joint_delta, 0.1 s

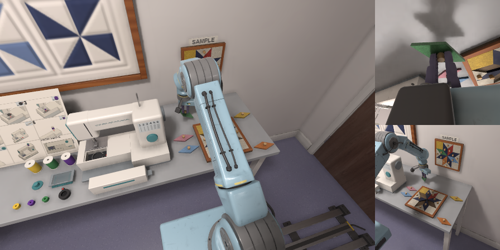R joints -3 56 -7 75 -8 58 -1, 687 -4 67, 0 0 -100, -34 -94 0, 13. Torso joints 491. Camera 17 164 717, 65 -18 -74, -27 -96 0

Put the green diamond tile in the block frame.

R537444527628499413429497
